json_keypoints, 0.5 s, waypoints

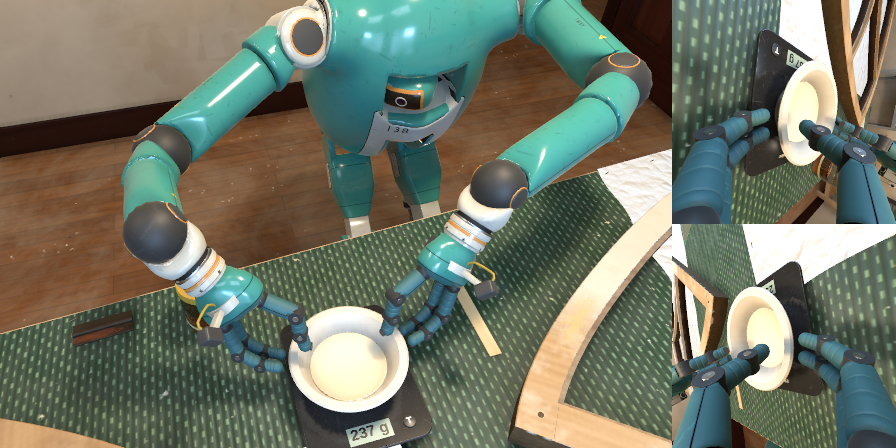R 616 -381 85, 37 54 -76, -13 -78 -62, 31, tips 0 -25 145, 12 24 146, -12 24 147. L 622 -222 78, 30 -64 -71, 7 -72 69, 32, tips 0 25 146, 12 -23 147, -12 -24 147. Camera 1010 -420 713, -68 19 -71, 27 96 -1
{"right": {"points": [572.5, -445.9, 176.1, 619.9, -361.3, 100.9, 613.1, -401.3, 69.2], "thumb": [0.0, -24.7, 145.3], "index": [11.5, 24.0, 146.5], "middle": [-11.5, 23.7, 146.7]}, "left": {"points": [585.6, -145.5, 162.2, 623.7, -241.2, 95.4, 619.8, -203.7, 59.7], "thumb": [0.0, 25.4, 145.7], "index": [11.5, -23.4, 146.6], "middle": [-11.5, -23.7, 146.5]}}

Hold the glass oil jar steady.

{"right": {"points": [501.7, -484.7, 245.0, 560.4, -372.0, 201.0, 570.6, -470.1, 130.4], "thumb": [0.0, -63.2, 145.5], "index": [11.5, 61.6, 146.8], "middle": [-11.5, 61.5, 147.0]}, "left": {"points": [565.7, -112.3, 205.0, 600.1, -232.5, 156.9, 602.1, -141.9, 79.5], "thumb": [0.0, 61.1, 145.9], "index": [11.5, -60.3, 146.9], "middle": [-11.5, -60.3, 146.8]}}
